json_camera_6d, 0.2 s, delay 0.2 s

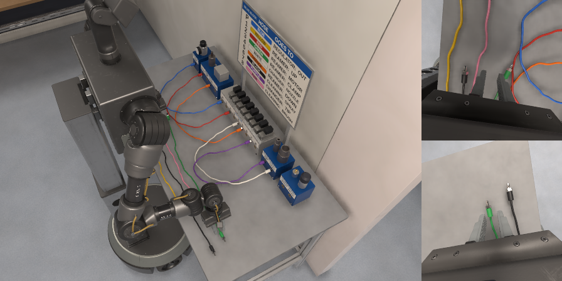R 35 368 1421, 15 78 61, -89 38 -26, 26. L -277 -131 1775, -1 33 95, 90 -42 15, 26. Base. Camera 1437, 0 -58 -82
{"right": {"position": [0.035, 0.368, 1.421], "rotation": [0.435, 0.502, -0.747, -0.887, 0.380, -0.262], "gripper": 0.026}, "left": {"position": [-0.277, -0.131, 1.775], "rotation": [-0.443, -0.849, 0.288, 0.897, -0.415, 0.153], "gripper": 0.026}, "base": [0.000, 0.000, 0.000]}

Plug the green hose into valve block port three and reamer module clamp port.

{"right": {"position": [0.035, 0.368, 1.422], "rotation": [0.436, 0.500, -0.748, -0.887, 0.381, -0.263], "gripper": 0.025}, "left": {"position": [-0.241, -0.143, 1.784], "rotation": [-0.266, -0.909, 0.320, 0.963, -0.261, 0.061], "gripper": 0.025}, "base": [0.000, 0.000, 0.000]}
